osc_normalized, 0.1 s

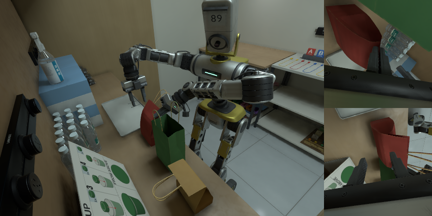R 471 -165 1133, 2 17 -99, -99 16 1, 50. L 441 -72 1075, 64 -49 -60, 63 -11 77, 2. Base. Camera 818 458 1574, -50 -65 -57, -74 66 -9

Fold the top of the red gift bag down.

[-0.028, 0.005, -0.048, 0.000, 0.000, 0.000, 0.08, 0.000, 0.000, 0.000, 0.000, 0.000, 0.000, 1.00, 0.000, 0.000, 0.000]
